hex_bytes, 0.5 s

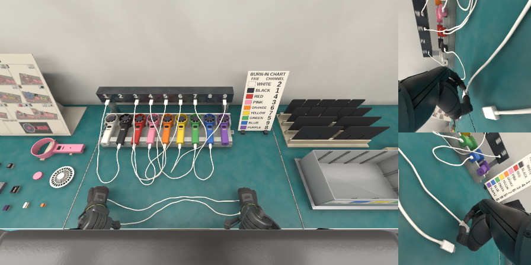R 175 682 132, 20 98 0, -2 0 100, 3, tips 15 28 90, 15 49 91, 6 38 53, -8 35 48, -18 35 43. L -405 671 140, -68 73 5, -7 1 -100, 5, tips 13 -26 91, 16 -50 92, 6 -38 53, -8 -35 48, -18 -35 43. Base. Head 0 56. Camera 695, 0 83 56, 100 0 0

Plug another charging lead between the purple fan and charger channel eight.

7CE93C62C7537FD4C7FFF8008008008008008008008008007F480B7F980080080095E44C3F2A59800A9AFFF8067F87F97FF80D7F7800800800800800800800800800800800800800800
